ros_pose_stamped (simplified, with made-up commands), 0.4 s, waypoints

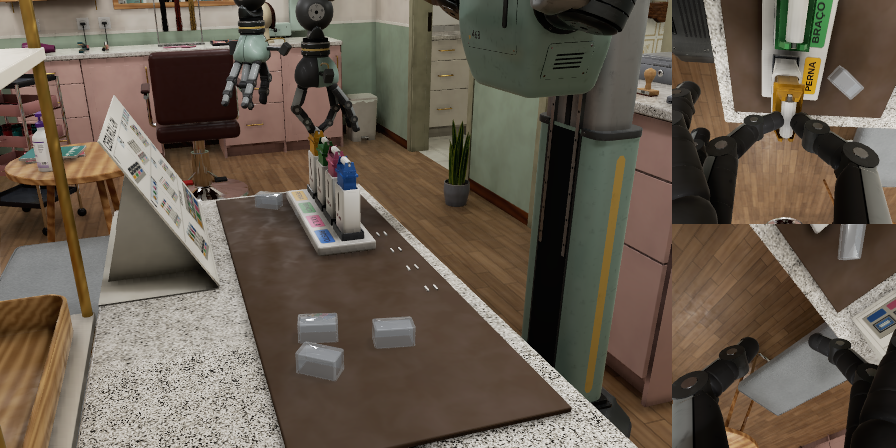R 564 -298 980, 1 0 -100, 59 81 1, 45, tips 0 -32 145, 23 99 132, 0 30 147, -23 103 129. L 456 -143 942, 1 0 -100, 100 -2 1, 4, tips 0 15 144, 23 -78 145, 0 -7 146, -23 -78 145. Base. Camera 757 1137 1231, -24 -90 -37, -96 26 -3
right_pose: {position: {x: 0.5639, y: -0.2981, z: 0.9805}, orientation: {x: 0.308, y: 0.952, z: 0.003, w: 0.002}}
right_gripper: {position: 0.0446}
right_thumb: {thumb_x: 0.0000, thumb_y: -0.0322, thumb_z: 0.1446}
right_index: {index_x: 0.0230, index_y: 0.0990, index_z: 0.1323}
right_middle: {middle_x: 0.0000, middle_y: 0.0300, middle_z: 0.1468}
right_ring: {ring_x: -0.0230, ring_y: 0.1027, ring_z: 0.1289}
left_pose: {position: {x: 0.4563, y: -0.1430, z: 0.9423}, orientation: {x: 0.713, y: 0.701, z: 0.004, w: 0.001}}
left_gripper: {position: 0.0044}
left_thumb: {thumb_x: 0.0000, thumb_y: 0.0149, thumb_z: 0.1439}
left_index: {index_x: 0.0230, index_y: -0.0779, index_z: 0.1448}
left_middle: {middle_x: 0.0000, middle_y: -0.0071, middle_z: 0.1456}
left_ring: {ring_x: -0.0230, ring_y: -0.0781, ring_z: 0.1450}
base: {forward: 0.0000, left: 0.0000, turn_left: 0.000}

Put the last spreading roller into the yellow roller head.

right_pose: {position: {x: 0.5640, y: -0.2982, z: 0.9803}, orientation: {x: 0.308, y: 0.952, z: 0.003, w: 0.002}}
right_gripper: {position: 0.0453}
right_thumb: {thumb_x: 0.0000, thumb_y: -0.0327, thumb_z: 0.1447}
right_index: {index_x: 0.0230, index_y: 0.1036, index_z: 0.1279}
right_middle: {middle_x: 0.0000, middle_y: 0.0304, middle_z: 0.1469}
right_ring: {ring_x: -0.0230, ring_y: 0.1031, ring_z: 0.1285}
left_pose: {position: {x: 0.4561, y: -0.1430, z: 0.9387}, orientation: {x: 0.714, y: 0.701, z: 0.004, w: 0.001}}
left_gripper: {position: 0.0000}
left_thumb: {thumb_x: 0.0000, thumb_y: -0.0093, thumb_z: 0.1309}
left_middle: {middle_x: 0.0000, middle_y: 0.0282, middle_z: 0.1210}
base: {forward: 0.0000, left: -0.0001, turn_left: 0.000}
